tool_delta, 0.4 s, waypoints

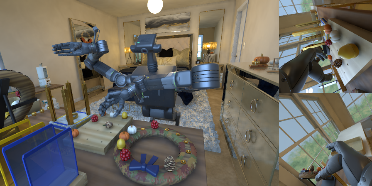R -387 -39 749, -33 18 -93, -94 -15 30, 96, tips 15 -12 123, 21 106 124, 4 106 125, -13 107 122, -28 104 102. L -152 262 592, -32 50 -80, 93 0 -37, 57, tips 15 -11 124, 23 -83 126, 6 -83 126, -10 -40 66, -22 -39 59. Base. Camera 357, -1 27 96, 100 4 0

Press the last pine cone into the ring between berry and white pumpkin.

R500500500500500500500 L504499504502501498499t500499500i500500500m500502500r500500500l500500500 B500500500
